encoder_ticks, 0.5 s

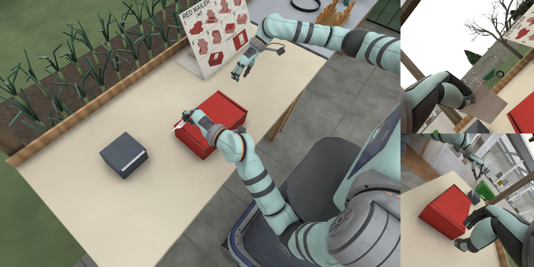R joints 49 48 -41 77 122 -76 -38, 529 -185 153, 2 14 -99, 19 97 14, 32, tips 13 17 104, 17 61 105, 4 61 105. L joints 5 -8 -13 118 -10 -49 26, 512 132 204, 68 0 -73, -73 0 -68, 0, tips 13 -36 104, 17 -45 105, 4 -44 105. Torso joints 306. Base. Camera 197 457 829, 34 -42 -84, -75 -66 3
2601,2595,1584,2927,3436,1189,1619,32,13,17,104,17,61,105,4,61,105,2105,1963,1906,3395,1929,1490,2342,0,13,-36,104,17,-45,105,4,-44,105,306,0,0,2048

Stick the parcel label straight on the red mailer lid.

2601,2594,1584,2926,3436,1189,1619,32,13,17,104,17,62,105,4,61,105,2132,1977,1694,3260,1512,1522,2746,0,14,-47,100,17,-37,102,4,-39,103,306,0,0,2048
